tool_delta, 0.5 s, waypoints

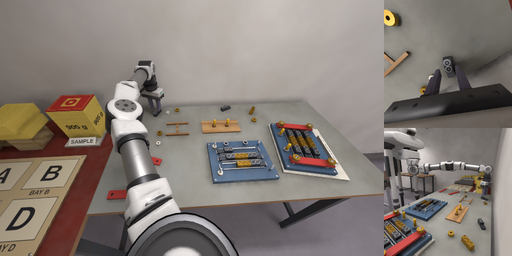R -206 502 661, 1 100 0, -93 1 36, 34. Base. Camera 553, 0 71 70, 100 0 0

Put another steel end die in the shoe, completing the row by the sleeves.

R500502526500500500500 B500500500
